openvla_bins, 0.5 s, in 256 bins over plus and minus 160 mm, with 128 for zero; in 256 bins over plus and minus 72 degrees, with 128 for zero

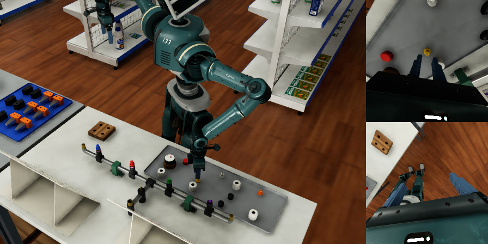R -390 -442 1914, -1 76 65, -44 -59 68, 110. L 62 226 1637, -1 76 65, 10 65 -76, 26. Base. Camera 2127, 1 -76 -65

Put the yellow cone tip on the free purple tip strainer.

128 128 128 128 128 128 255 131 131 131 128 125 126 62 128 128 128
